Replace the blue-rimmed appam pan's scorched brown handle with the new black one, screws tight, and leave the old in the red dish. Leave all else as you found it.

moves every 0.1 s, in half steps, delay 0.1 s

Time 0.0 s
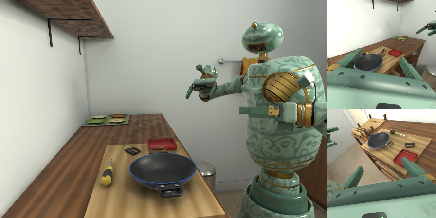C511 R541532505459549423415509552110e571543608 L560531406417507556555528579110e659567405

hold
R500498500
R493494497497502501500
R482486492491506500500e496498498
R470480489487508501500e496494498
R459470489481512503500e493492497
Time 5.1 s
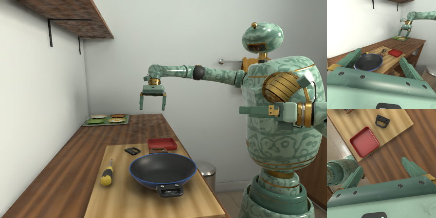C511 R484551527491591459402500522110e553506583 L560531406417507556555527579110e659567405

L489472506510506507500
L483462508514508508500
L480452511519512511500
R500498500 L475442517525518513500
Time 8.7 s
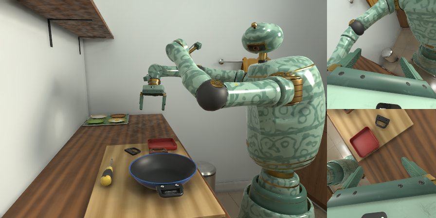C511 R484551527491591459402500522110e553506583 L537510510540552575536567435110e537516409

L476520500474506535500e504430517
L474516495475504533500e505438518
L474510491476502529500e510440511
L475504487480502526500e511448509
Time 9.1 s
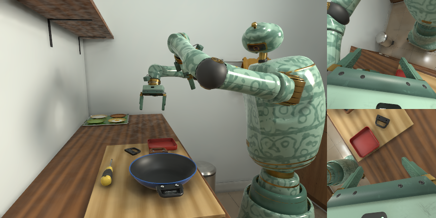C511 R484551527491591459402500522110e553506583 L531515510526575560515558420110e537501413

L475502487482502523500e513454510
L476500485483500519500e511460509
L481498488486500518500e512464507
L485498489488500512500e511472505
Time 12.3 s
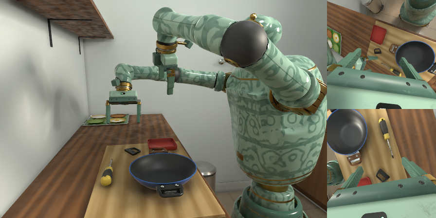C511 R459551455502591458400500495110e510506528 L501515444495590542525542413110e543486363

B514518525
B512516522
B510513517
B508510513
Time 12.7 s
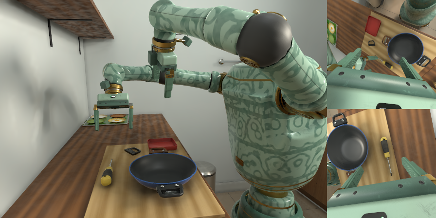C511 R455551434506591458401500487110e500506510 L498515426492590542532542415110e546486349

B506507509
B503503505
hold
hold
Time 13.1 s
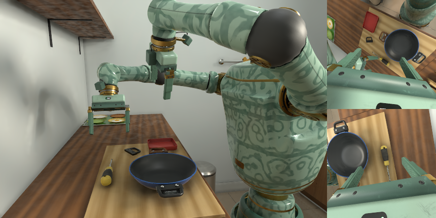C511 R454551425507591458401500484110e497506503 L497515418491590542534542416110e548486343

hold
hold
R499512497500500500460 L503500497500500500460
R495526496 L508502497500500500460
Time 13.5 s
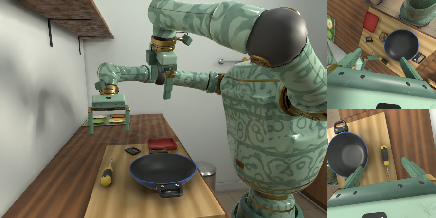C511 R454551425507591458401500484110e497506503 L497515419491590542534542416110e548486343

R492544492 L509504495500500500460
R491562490500498500500 L507502494
R494570489
R497572492
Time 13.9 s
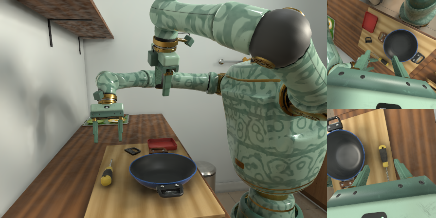C511 R452561424507591458401501484070e496512501 L499516418490590542534542416062e549486342

R501564494
R502556494
R502538496
R503522499
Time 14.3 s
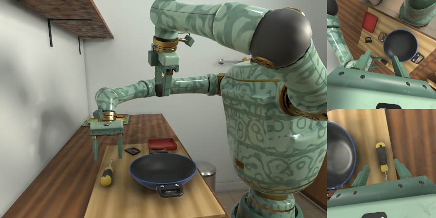C511 R452575422507591458401501484070e496520498 L499516418491590542534542416062e549486342

R502510501
hold
hold
hold
hold
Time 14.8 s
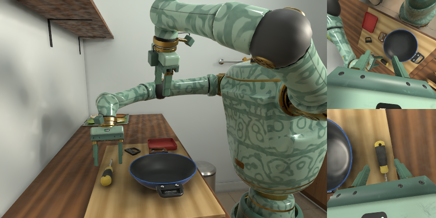C511 R452579422507591458401500484070e497522498 L499516418491590542534542416062e549486342

R501504498500500500492
R500510496500502500500
R499518493
R498524488499502502500
R501526487
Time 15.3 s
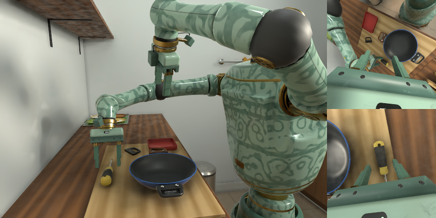C511 R451581421507591458401501485062e497523497 L499516418491590542534542416062e549486342

R502522490500502500500
R501516492
R500510496
hold
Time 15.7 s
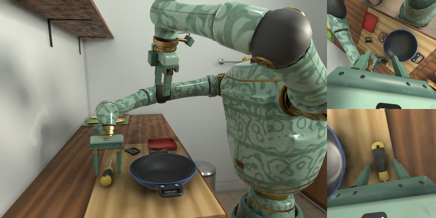C511 R451586419506591458401500486062e498526493 L499516418491590542534542416062e549486342

hold
hold
R502498501500500500460
R502498501500500500460
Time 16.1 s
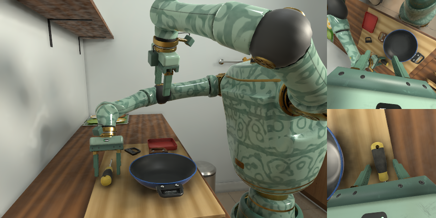C511 R451587419506591458401500486061e498527493 L499516418491590542534542416062e549486342

R500498500500500500460
R500500500499500502490
R502494501499500502490
R501484503500500500490
